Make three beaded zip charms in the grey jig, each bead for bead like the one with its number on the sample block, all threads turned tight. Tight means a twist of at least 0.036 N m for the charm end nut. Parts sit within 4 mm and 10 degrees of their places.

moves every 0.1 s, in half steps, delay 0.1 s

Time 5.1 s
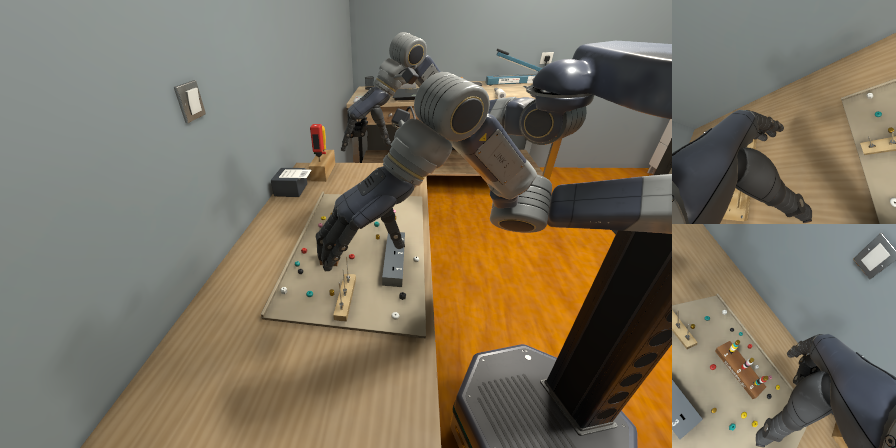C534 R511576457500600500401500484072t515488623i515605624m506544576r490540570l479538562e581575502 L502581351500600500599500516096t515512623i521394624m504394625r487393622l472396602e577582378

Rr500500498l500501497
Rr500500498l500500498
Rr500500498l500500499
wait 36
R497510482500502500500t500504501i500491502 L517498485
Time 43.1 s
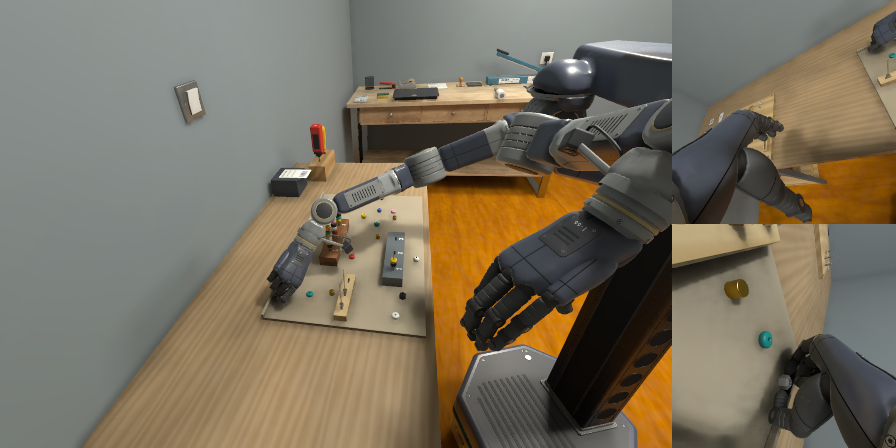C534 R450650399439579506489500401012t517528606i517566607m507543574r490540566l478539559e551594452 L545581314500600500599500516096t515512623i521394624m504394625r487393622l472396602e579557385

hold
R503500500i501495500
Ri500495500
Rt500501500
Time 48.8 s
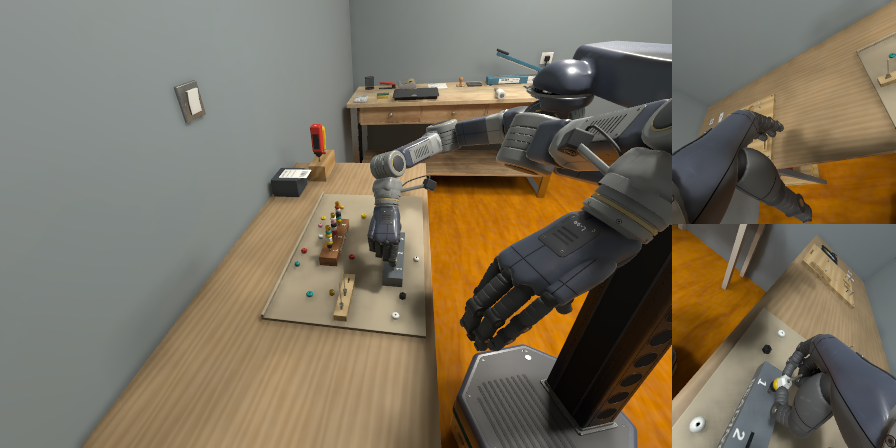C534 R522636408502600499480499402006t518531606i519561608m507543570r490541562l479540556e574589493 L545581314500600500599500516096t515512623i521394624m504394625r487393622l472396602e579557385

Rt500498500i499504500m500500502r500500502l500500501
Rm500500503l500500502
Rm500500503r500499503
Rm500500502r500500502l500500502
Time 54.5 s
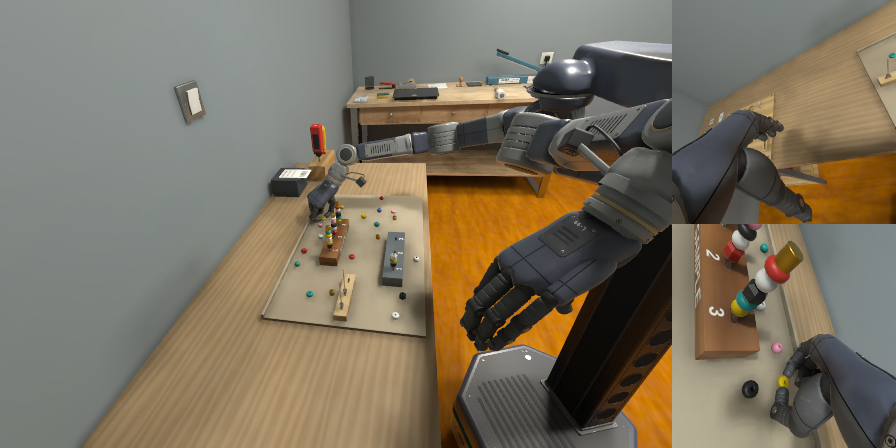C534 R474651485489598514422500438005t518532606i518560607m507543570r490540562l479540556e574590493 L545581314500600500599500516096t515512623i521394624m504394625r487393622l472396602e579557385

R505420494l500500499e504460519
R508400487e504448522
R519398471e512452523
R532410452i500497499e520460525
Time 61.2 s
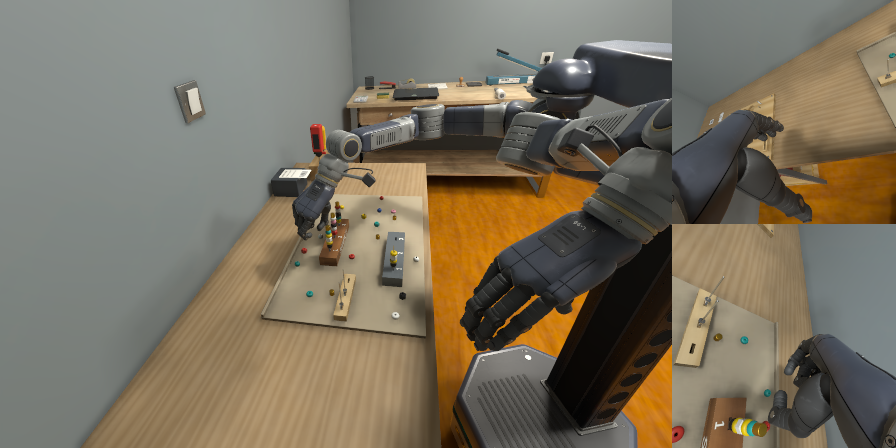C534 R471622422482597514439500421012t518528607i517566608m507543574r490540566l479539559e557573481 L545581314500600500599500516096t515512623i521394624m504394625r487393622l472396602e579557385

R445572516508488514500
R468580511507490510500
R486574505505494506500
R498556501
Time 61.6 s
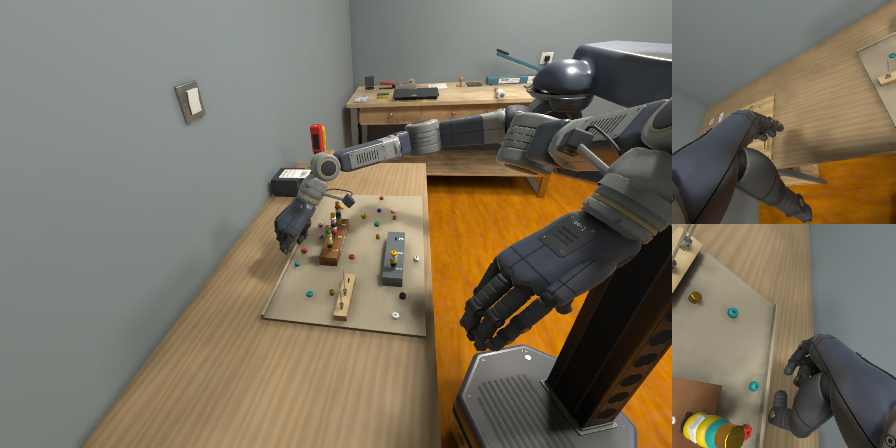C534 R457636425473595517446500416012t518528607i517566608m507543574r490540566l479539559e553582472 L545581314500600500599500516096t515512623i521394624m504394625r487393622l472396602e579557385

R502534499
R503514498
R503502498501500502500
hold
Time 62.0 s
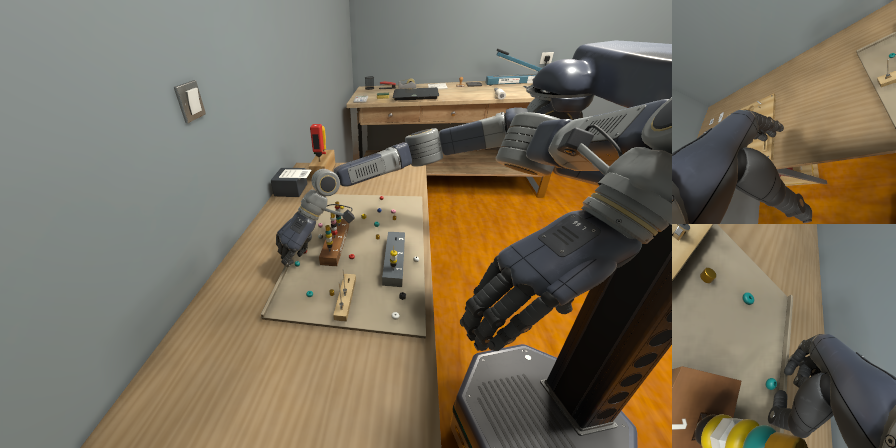C534 R456645426472594518447500415012t518528607i517566608m507543574r490540566l479539559e554587469 L545581314500600500599500516096t515512623i521394624m504394625r487393622l472396602e579557385

hold
R503512500
R503526500e497508490
R502528499
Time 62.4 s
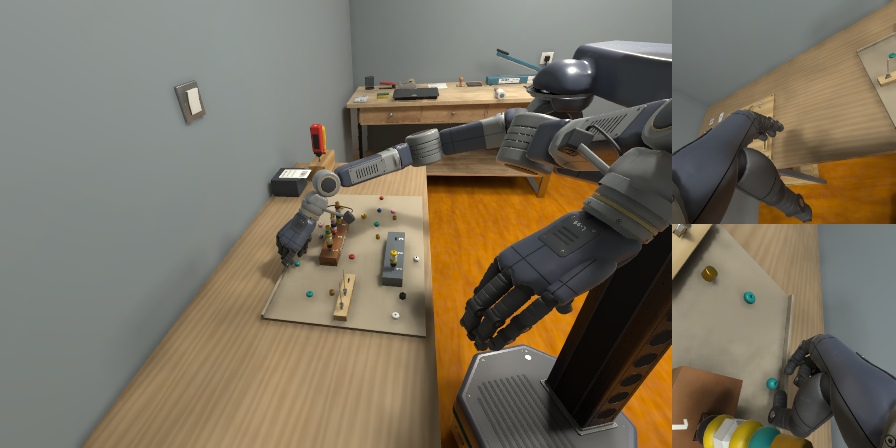C534 R456646426471594518447500415012t518528607i517566608m507543574r490540566l479539559e554587469 L545581314500600500599500516096t515512623i521394624m504394625r487393622l472396602e579557385

R502518499
R503508498
hold
Rt500504500i500496500
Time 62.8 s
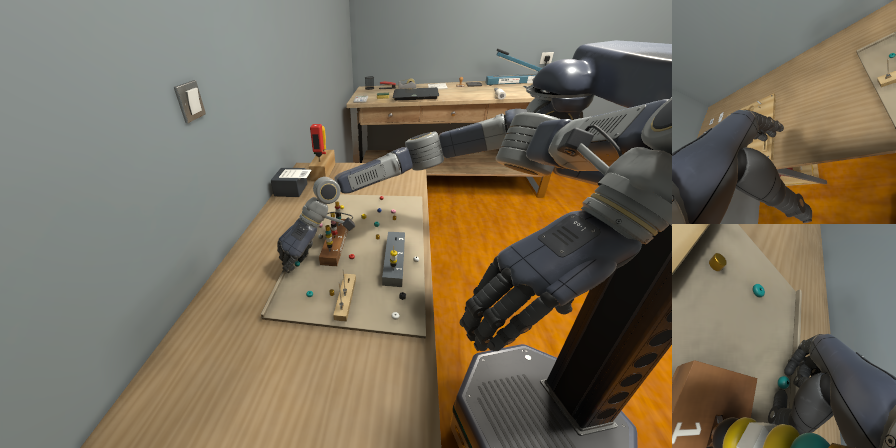C534 R456651426471594518447500415012t518528606i517566607m507543574r490540566l479539559e554589468 L545581314500600500599500516096t515512623i521394624m504394625r487393622l472396602e579557385

Rt500505500
R504502499i501495500
Rt500503500i501495500
hold
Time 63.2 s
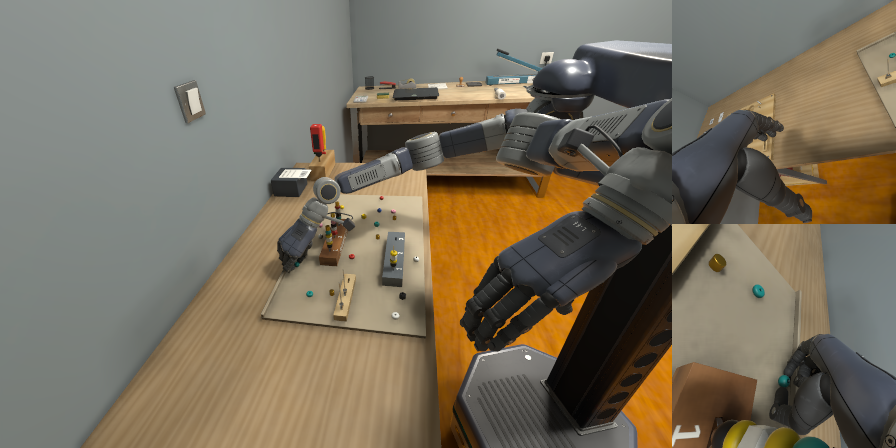C534 R456651426471594518447500415006t518532607i518562607m507543574r490540566l479539559e554589468 L545581314500600500599500516096t515512623i521394624m504394625r487393622l472396602e579557385

Rt500502500i500495501
Rt500498499i500499499
Rt500499499i500499499m500501498r500500498l500500498
Rt500501499i500498499m500500497r500500497
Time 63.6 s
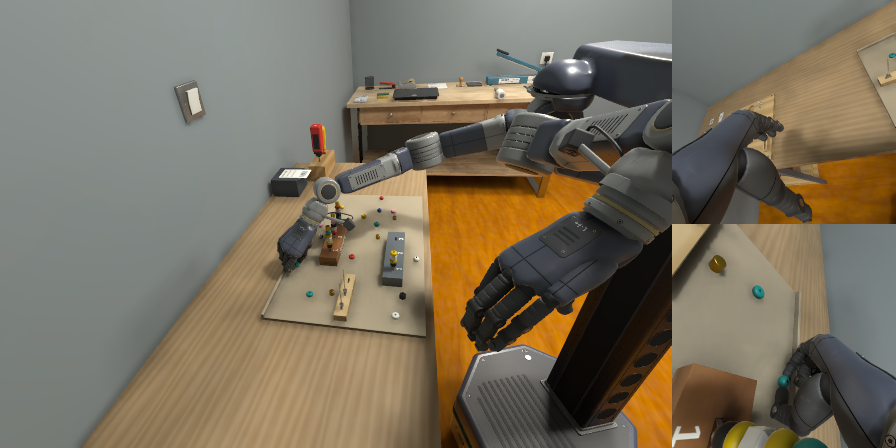C534 R456651426471594518447500415005t517532606i518560608m507543574r490540566l479539559e554589468 L545581314500600500599500516096t515512623i521394624m504394625r487393622l472396602e579557385

Rl500500497
Rm500500497r500501498
Rr500501498
hold
R503498500
R503482500
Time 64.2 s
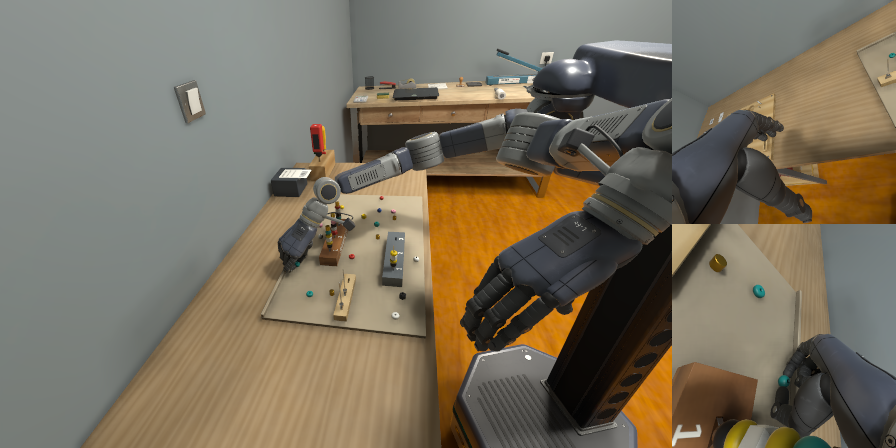C534 R456651426471594518447500415004t517533606i518560607m507544570r490541562l478539556e554589468 L545581314500600500599500516096t515512623i521394624m504394625r487393622l472396602e579557385

R504460499i500497499
R506430498
R510410497e498456524
R524404492t500502499e504450532
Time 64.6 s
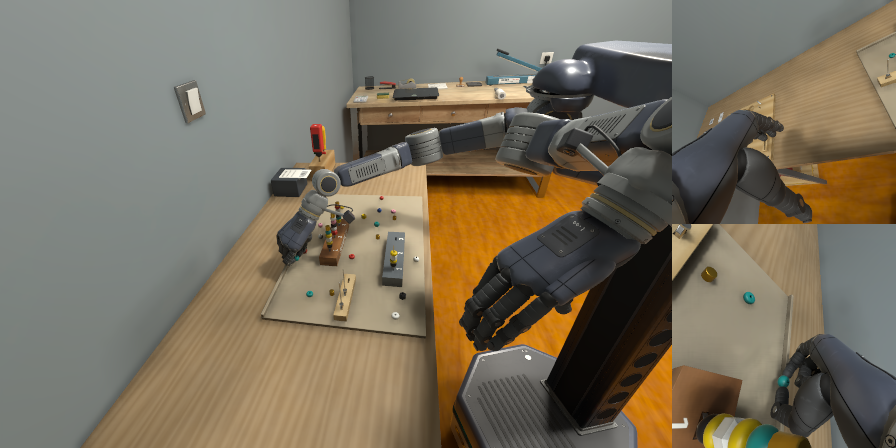C534 R457643426471594518447500415004t517533606i518559607m507544569r490541562l478539556e554585471 L545581315500600500599500516096t515512623i521394624m504394625r487393622l472396602e579557385

R541412488e514456539
R561428483e519464543
R579448480e530476548
R588470475e533482545
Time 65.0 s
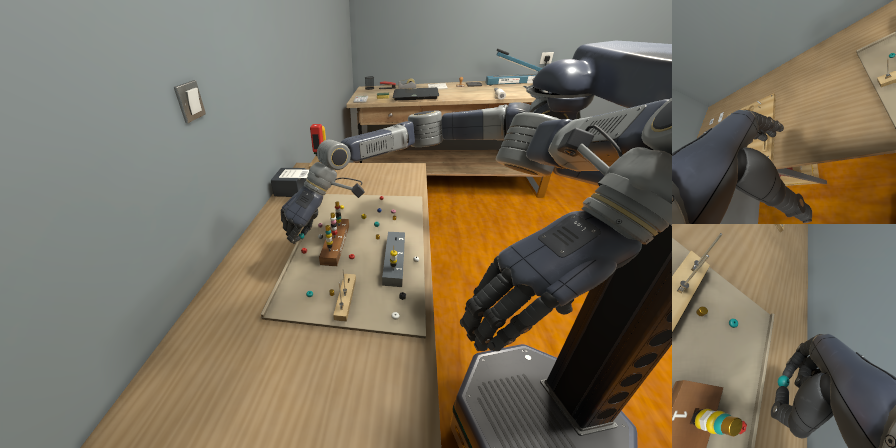C534 R465624424471594518447500415003t517533606i518559607m507544569r490541562l478539556e557575480 L545581314500600500599500516096t515512623i521394624m504394625r487393622l472396602e579557385

R594486473e531486539
R596494472e529492533
R598498471e528496529
R598500471500498500500e529502526
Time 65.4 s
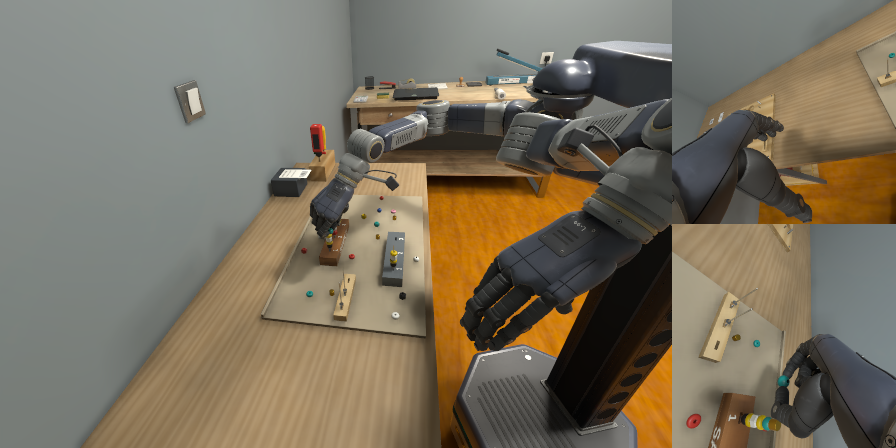C534 R485620419471594518447500415003t517533606i518559607m507544569r490541562l478539556e564572490 L545581314500600500599500516096t515512623i521394624m504394625r487393622l472396602e579557385

R598500471e525504521
R596500472e520500518
R593500472
R583504474
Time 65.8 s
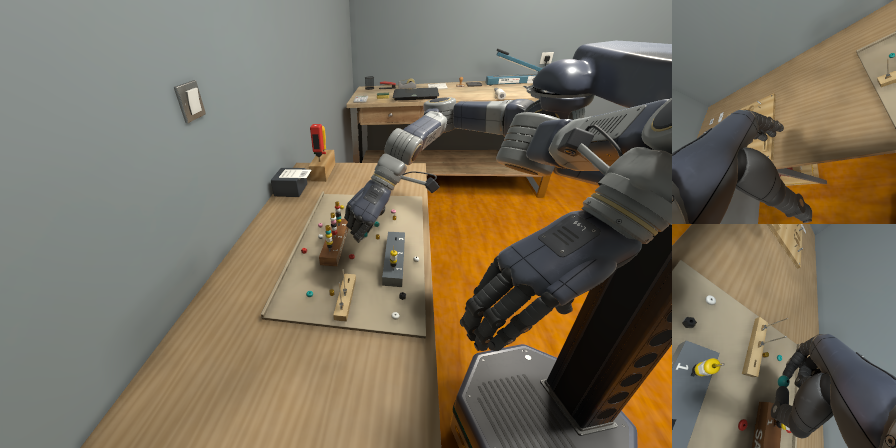C534 R504620413470594518448500415003t517533606i518559607m507544569r490541562l478539556e571572495 L545581314500600500599500516096t515512623i521394624m504394625r487393622l472396602e579557385

R569508479
R545514487
R523516494
R509510496
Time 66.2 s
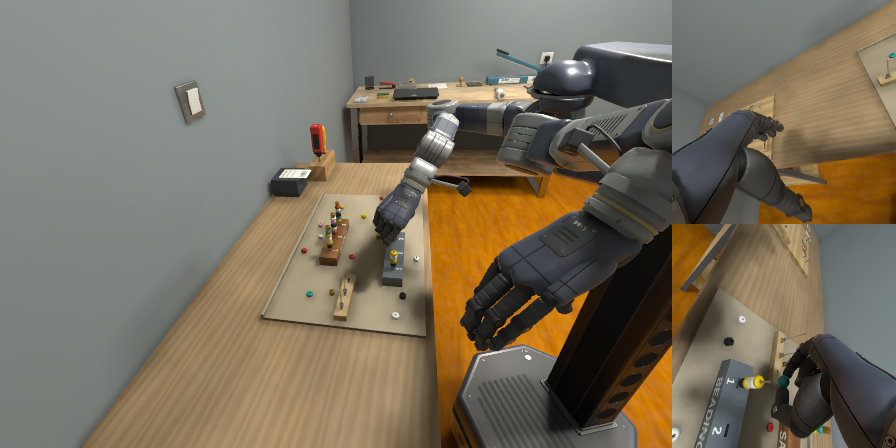C534 R521622409470594518448500415003t517533606i518559607m507544569r490541562l478539556e573575497 L545581314500600500599500516096t515512623i521394624m504394625r487393622l472396602e579557385

hold
hold
hold
R499504498
R497510500
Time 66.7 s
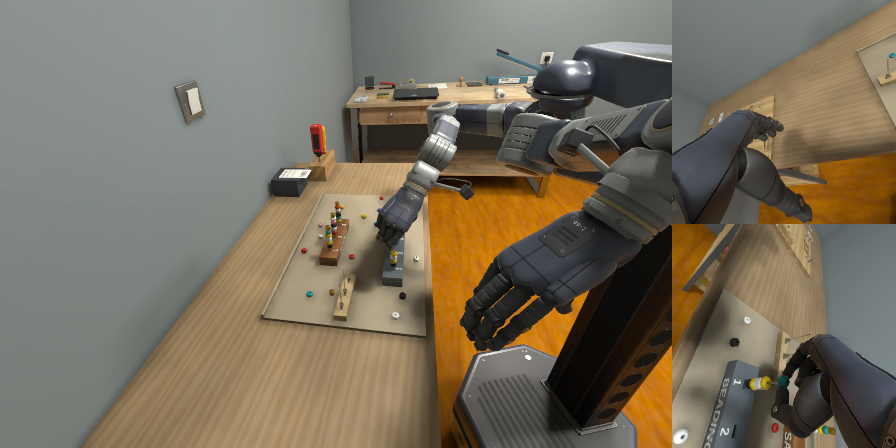C534 R522624408471594518448500415003t517533606i518559607m507544569r490541562l478539556e573576497 L545581314500600500599500516096t515512623i521394624m504394625r487393622l472396602e579557385

R499516498
R502520499
R502518499
R502514499t500501500e500500500
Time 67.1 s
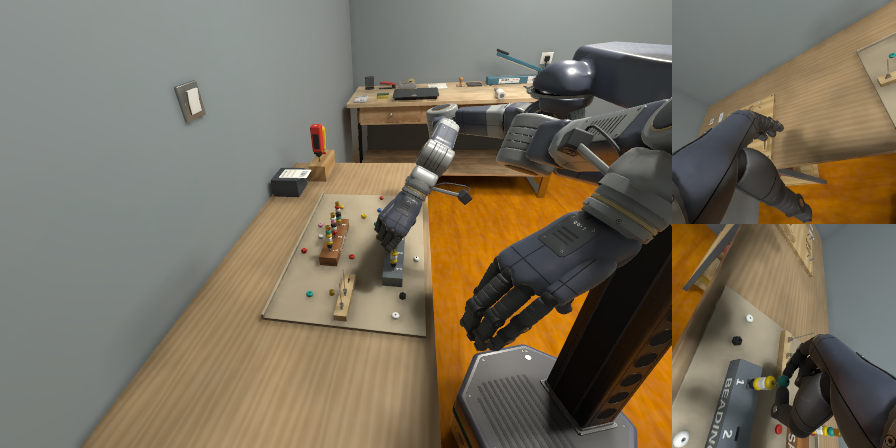C534 R521627408471594518448500415003t517533606i518559607m507544569r490541562l478539556e573578496 L545581314500600500599500516096t515512623i521394624m504394625r487393622l472396602e579557385

R502508499i500499500e500498500
Rt500499500i500501500
Rt500497500i500502500
Rt500496500i500504500
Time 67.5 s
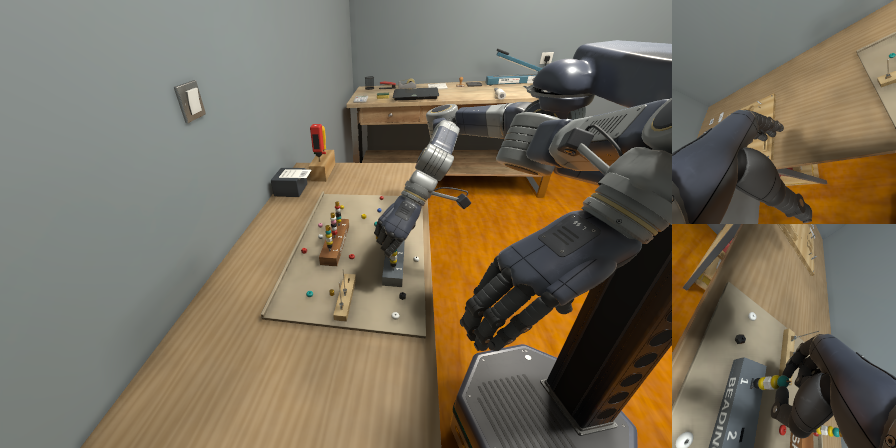C534 R521629409471594518448500415004t517533607i518560608m507544569r490541562l478539556e574579496 L545581314500600500599500516096t515512623i521394624m504394625r487393622l472396602e579557385

Rt500496500i500504500
Ri499504500m500500502r500500502l500500501
Rm500500503l500500502
Rm500500504r500499503
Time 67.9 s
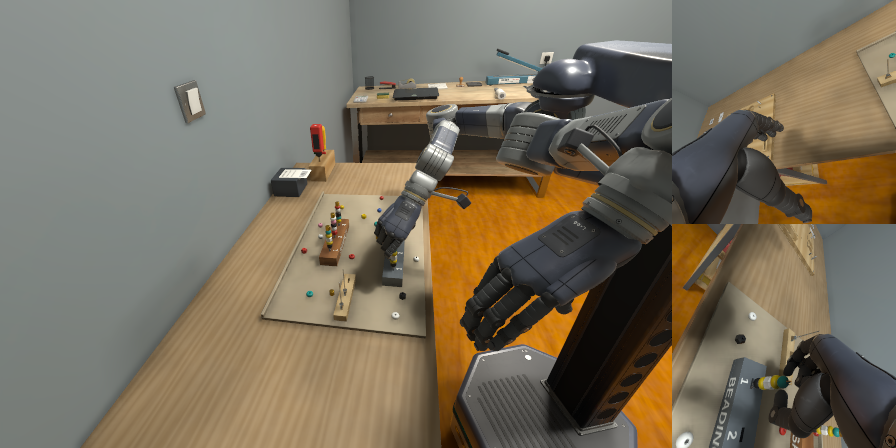C534 R521629409471594518448500415011t517528606i518564608m507544570r490541562l478539556e574579496 L545581314500600500599500516096t515512623i521394624m504394625r487393622l472396602e579557385

Ri500501500r500500502l501500502
Rr500500502
Rm499500501r500500501
Rl500500501
R503496498t500501500
R503482498t500503499i500497499m500500499l500500499
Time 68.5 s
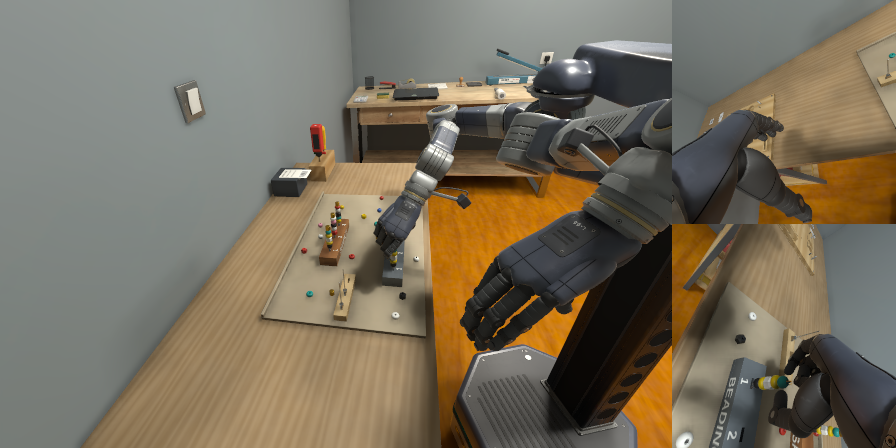C534 R521629409471594518448500415012t517528606i517566608m506543574r490541566l479539559e574579496 L545581314500600500599500516096t515512623i521394624m504394625r487393622l472396602e579557385

R498468497499500498500t500501500i500499500m501500500l501500500
R479466491496498495500t500503499i500497499m500500499
R455474486497496492500t501506498i501495498m500500497r500500497l500500498
R429488477493492487500t500501500i500499500m500500501r499500500l499500500
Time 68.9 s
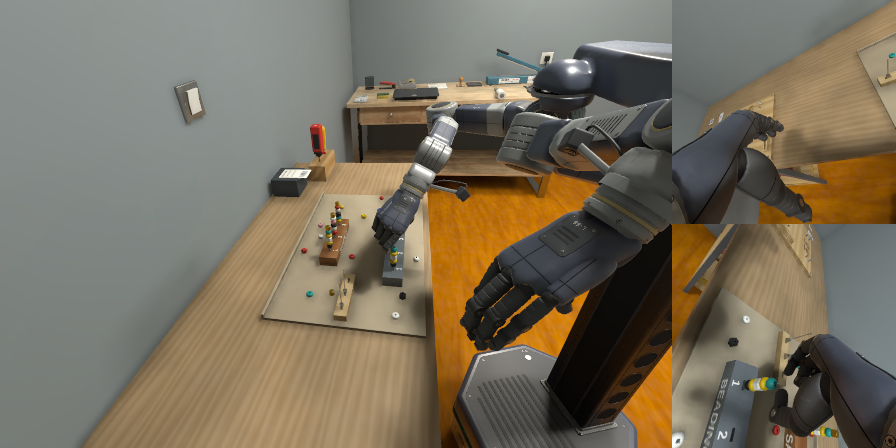C534 R519624408472595517448500415009t517530606i518565607m506543574r490541566l479539559e572576496 L545581314500600500599500516096t515512623i521394624m504394625r487393622l472396602e579557385

R410500471490488483500t500498501i500501501r500500501l500500501
R403504469488488479500r500500502
R403506469486488478500e443512432
R410510471489488478500i500501500e445512424
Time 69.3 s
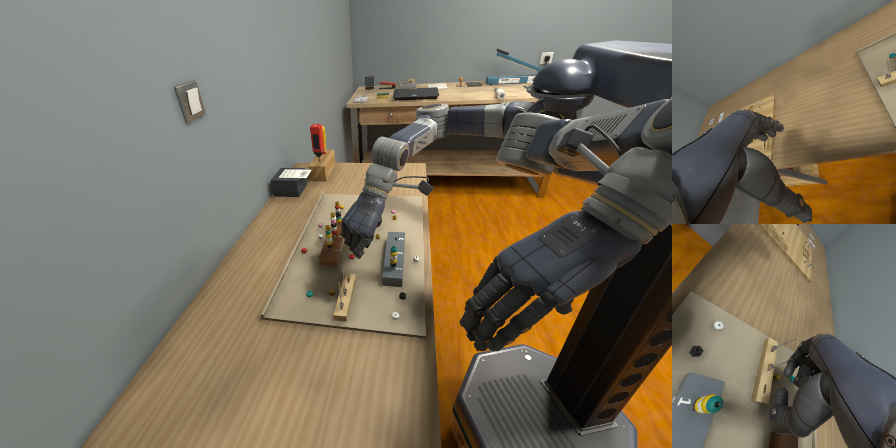C534 R501624402484598509455501411008t518530606i518564608m507543574r490540566l479539560e562575486 L545581314500600500599500516096t515512623i521394624m504394625r487393622l472396602e579557385

R420516474493490483500e451518419
R445540483493494487500e467526435
R471564491496496491500e486536453
R487574499498498497500e496538471
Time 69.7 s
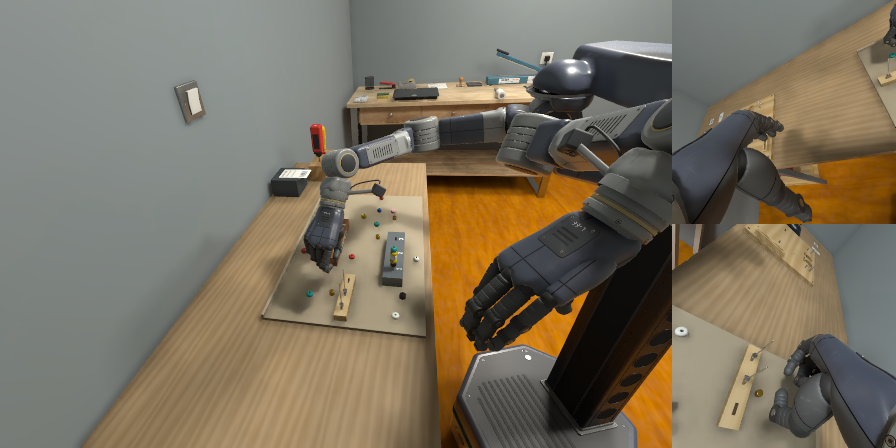C534 R484629396499600501462501408009t518530606i518565608m506543574r490541566l479539560e552579470 L545581314500600500599500516096t515512623i521394624m504394625r487393622l472396602e579557385

R497570500
R501554502
R503534500
hold
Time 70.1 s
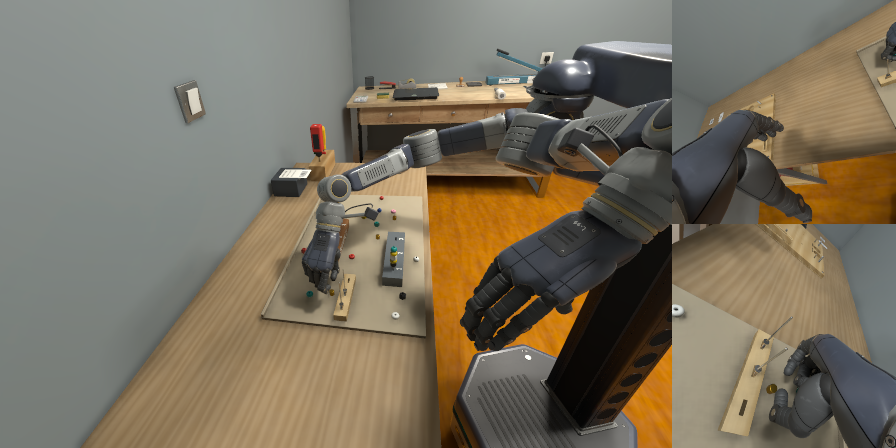C534 R483644395501600500463500407009t517530606i518565608m506543574r490541566l479539560e552587466 L545581314500600500599500516096t515512623i521394624m504394625r487393622l472396602e579557385

R503502498
hold
hold
R500512500
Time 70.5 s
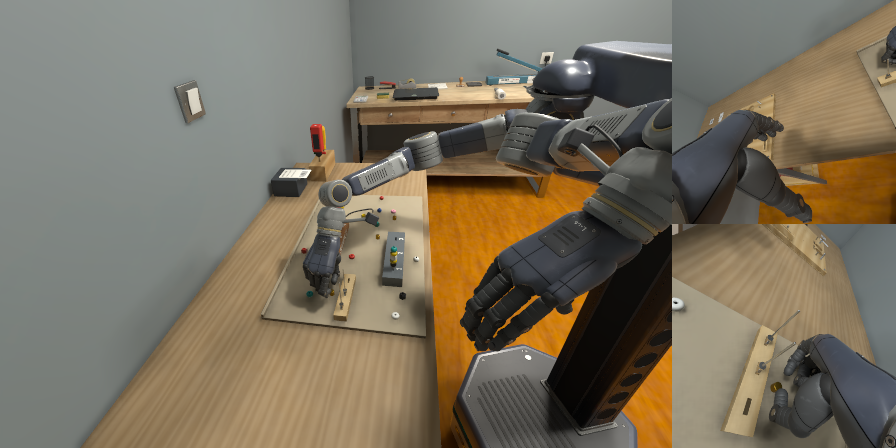C534 R483646395500600500463500407009t517530606i518565608m506543574r490541566l479539560e552588465 L545581314500600500599500516096t515512623i521394624m504394625r487393622l472396602e579557385

R501524502
R501526502
R502518499
R502508499
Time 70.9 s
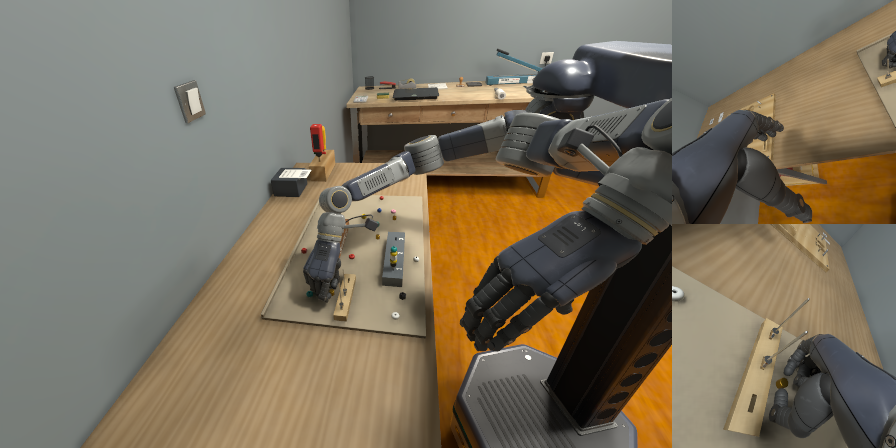C534 R482651396500600500463500407009t517530606i518565608m506543574r490541566l479539560e553590464 L545581314500600500599500516096t515512623i521394624m504394625r487393622l472396602e579557385

hold
hold
Rt500504500i500496500
Rt500505500i500495500
hold
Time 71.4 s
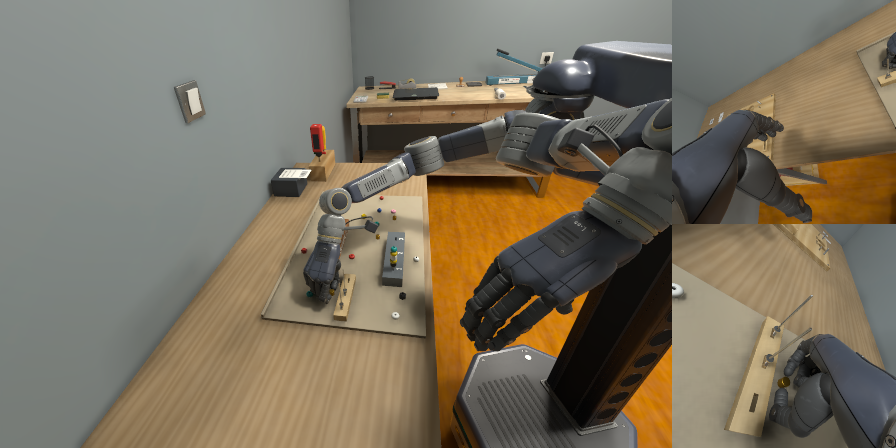C534 R482651396500600500463500407008t518530606i518564608m506543574r490541566l479539560e553591464 L545581314500600500599500516096t515512623i521394624m504394625r487393622l472396602e579557385

Ri501495500
Ri501495500
Rt500498499i500499499
R504500499t500499499m500500498r500500498l500500498
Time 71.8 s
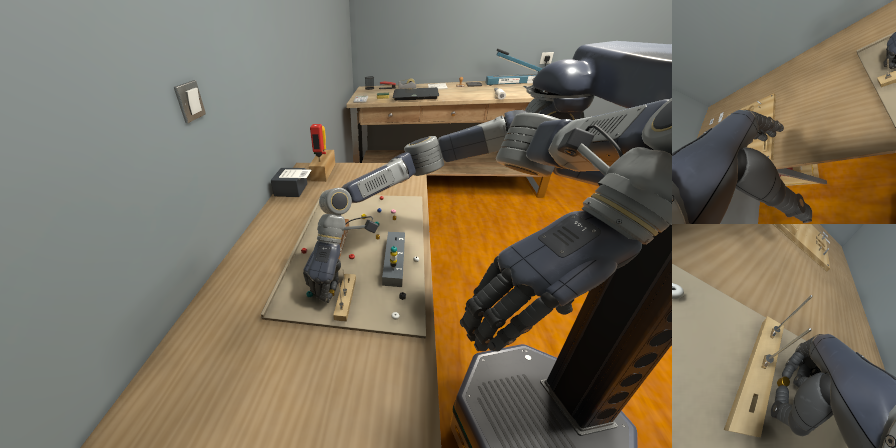C534 R482651396500600500463500407002t517534607i519559608m507543574r490541566l479539560e553591464 L545581314500600500599500516096t515512623i521394624m504394625r487393622l472396602e579557385

Rt500502499i500498499m500500497r500500497
Rm500500497l500500497
R502498499m500500497r500500498
hold
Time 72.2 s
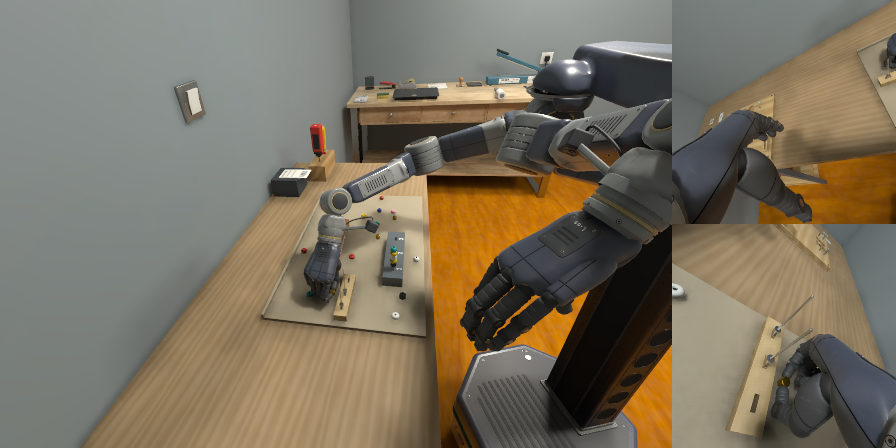C534 R482651396500600500463500407002t517533606i518558608m507543571r490540563l479539557e553591464 L545581314500600500599500516096t515512623i521394624m504394625r487393622l472396602e579557385

R502496499r500501499l500501499
R503478500m500500499
R503454500e493474507
R502428499e491460511
